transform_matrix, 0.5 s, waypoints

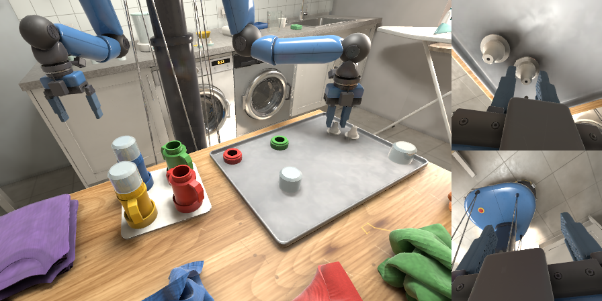R 289 -250 146, 0 0 -100, 0 -100 0, 94. L 311 542 47, 0 0 -100, -23 -97 0, 32. Base. Camera 928 167 423, -81 1 -58, 7 100 -7
right matrix: 1.000 0.000 0.000 0.289 0.000 -1.000 0.000 -0.250 0.000 0.000 -1.000 0.146; gripper: 0.094
left matrix: 0.974 -0.226 0.001 0.311 -0.226 -0.974 -0.002 0.542 0.001 0.001 -1.000 0.047; gripper: 0.032
base: 0.000 0.000 0.000

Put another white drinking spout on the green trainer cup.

left matrix: 0.974 -0.227 0.001 0.311 -0.227 -0.974 -0.002 0.542 0.002 0.001 -1.000 0.044; gripper: 0.000
